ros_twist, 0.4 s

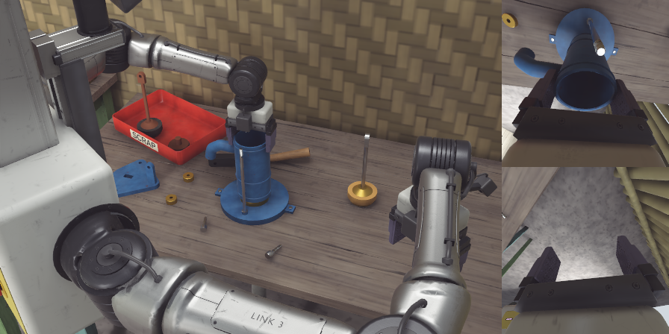R 460 -401 357, 0 0 -100, 0 -100 0, 94. L 564 193 196, 0 -1 -100, 51 -86 1, 85. Base. Camera -156 -812 1083, 46 64 -62, 80 -60 -4

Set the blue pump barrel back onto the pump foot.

right_twist: {linear: {x: 0.000, y: 0.000, z: 0.000}, angular: {x: 0.00, y: 0.00, z: 0.00}}
right_gripper: {position: 0.094}
left_twist: {linear: {x: 0.002, y: 0.000, z: -0.045}, angular: {x: 0.03, y: 0.02, z: 0.02}}
left_gripper: {position: 0.076}
cmd_vel: {linear: {x: 0.000, y: 0.000}, angular: {z: 0.000}}
